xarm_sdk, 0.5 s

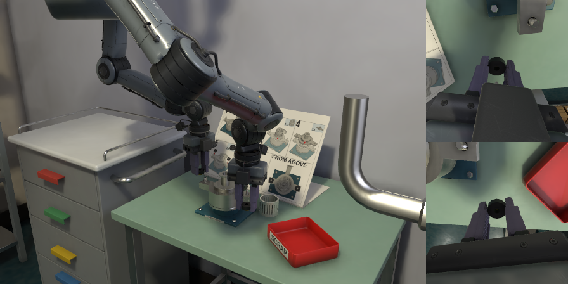R 372 -179 96, -1 0 -100, 90 -43 0, 29. L 259 85 93, -1 0 -100, -84 -55 0, 29. Base. Camera 218 -1106 593, 7 94 -32, 100 -8 -1
right.set_servo_cartesian([372.5, -178.9, 95.8, -179.7, 0.2, 64.7])
right.set_gripper_position(259)
left.set_servo_cartesian([259.0, 85.2, 93.1, 179.7, 0.1, -57.0])
left.set_gripper_position(259)
base.move(0.0, 0.0, 0.0)

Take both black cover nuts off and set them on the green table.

right.set_servo_cartesian([372.2, -179.5, 18.6, -179.7, 0.0, 37.9])
right.set_gripper_position(177)
left.set_servo_cartesian([259.3, 86.6, 21.1, 179.9, -0.2, -75.8])
left.set_gripper_position(182)
base.move(-0.1, 0.1, 0.0)
